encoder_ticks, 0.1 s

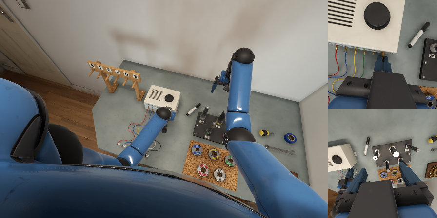R joints -9 37 77 0 -114 9, 625 -125 1102, 0 0 -100, 0 -100 0, 94. L joints -14 -1 88 -8 -59 16, 524 129 883, 48 0 -88, -1 -100 0, 5. Torso joints 832. Camera 92 20 1740, 47 15 -87, 31 -95 0
1941,2470,2925,2048,749,2155,94,1885,2041,3045,1959,1371,2234,5,832

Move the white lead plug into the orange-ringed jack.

1941,2472,2921,2048,750,2155,94,1886,2050,3036,1957,1376,2235,0,832
